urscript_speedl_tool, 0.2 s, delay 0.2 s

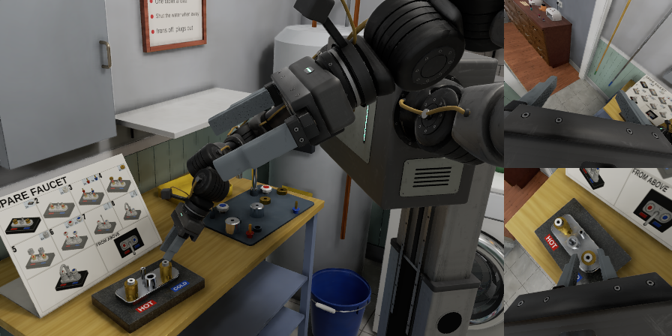R -206 652 1032, -54 82 -21, -35 0 93, 34. L -24 151 445, -87 48 -9, -12 -4 99, 110. Base. Camera 758, 1 37 93, 100 -2 0

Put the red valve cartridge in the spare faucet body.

speedl(in_tool([-0.170, 0.098, -0.101, -0.05, 0.10, 0.06]), a=5) # right
rq_move(175) # right
speedl(in_tool([0.000, 0.000, 0.000, 0.00, 0.00, 0.00]), a=5) # left
rq_move(0) # left
set_base([0.000, 0.000, 0.00])
